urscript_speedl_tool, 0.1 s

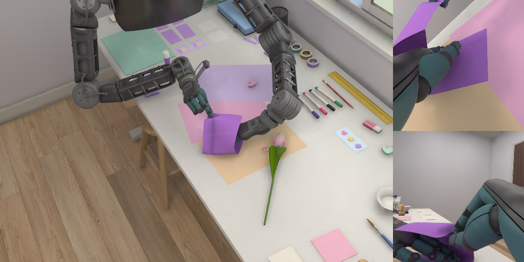R -74 1125 1177, 52 57 -64, -22 -64 -74, 0, tips 14 39 125, 17 52 126, 6 43 68, -10 41 61. L 29 1239 1130, -16 99 -1, 98 16 13, 30, tips 55 -104 74, 27 -145 95, 4 -153 102, -17 -145 98. Base. Camera 1953, -8 71 70, 99 11 0

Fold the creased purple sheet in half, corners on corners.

speedl(in_tool([-0.005, -0.040, 0.011, 0.00, 0.00, 0.00]), a=5) # right
rq_move(254) # right
set_thumb([0.000, 0.000, 0.000]) # right
set_index([0.000, 0.000, 0.000]) # right
set_middle([0.000, 0.000, 0.000]) # right
set_ring([0.000, 0.000, 0.000]) # right
speedl(in_tool([0.000, 0.007, -0.037, 0.00, 0.00, 0.00]), a=5) # left
rq_move(179) # left
set_thumb([0.000, 0.000, 0.000]) # left
set_index([0.000, 0.000, 0.000]) # left
set_middle([0.000, 0.000, 0.000]) # left
set_ring([0.000, 0.000, 0.000]) # left
set_base([0.000, 0.000, 0.00])
